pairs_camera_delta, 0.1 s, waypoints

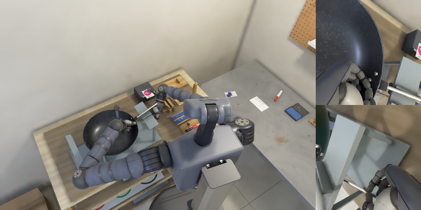R -23 112 1657, 8 90 -43, -61 39 69, 0, tips 17 41 106, 19 56 108, 7 45 63, -11 43 56, -22 42 51. L -137 111 1569, 76 -2 65, 64 -17 -75, 0, tips 18 -36 106, 19 -54 108, 7 -44 65, -10 -42 58, -22 -41 53. Base. Camera 1478, 2 -62 -78

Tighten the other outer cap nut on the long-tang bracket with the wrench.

R: position x=+1 y=-1 z=+2 rotation rx=+0.5 ry=+0.0 rz=+0.4 thumb thumb_x=+4 thumb_y=+24 thumb_z=-18 index index_x=+9 index_y=-31 index_z=-32 ring ring_x=+1 ring_y=-1 ring_z=+0 little little_x=+1 little_y=-1 little_z=+0 | L: position x=+1 y=+0 z=+0 rotation rx=-0.6 ry=-0.1 rz=-0.5 thumb thumb_x=+0 thumb_y=-2 thumb_z=-1 index index_x=+1 index_y=+5 index_z=-2 middle middle_x=+0 middle_y=+0 middle_z=+0 little little_x=+1 little_y=+0 little_z=+0 | base forward=+0 left=+0 turn_left=+0.0
